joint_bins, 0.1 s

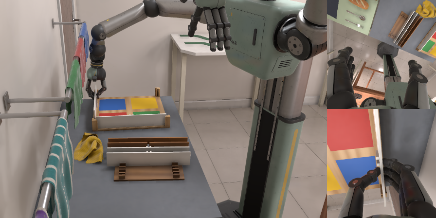R joints 91 61 -116 68 -61 7 119, 560 -553 94, 9 -3 -100, 94 -32 10, 0, tips 0 -9 144, 23 8 146, 0 9 146, -23 9 146. L joints 164 25 -134 104 -77 61 -121, 444 195 552, 0 0 -100, 0 -100 0, 126, tips 0 76 145, 23 -74 147, 0 -74 147, -23 -74 147. Torso joints 805. Base. Camera 993 1001 800, -42 -79 -44, -89 45 3

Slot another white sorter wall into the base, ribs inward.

127 127 128 126 129 128 128 0 128 128 128 128 128 128 128 128 128 128 128 128 128 128 128 128 128 128 128 255 128 128 128 128 128 128 128 128 128 128 128 128 128 128 128 128
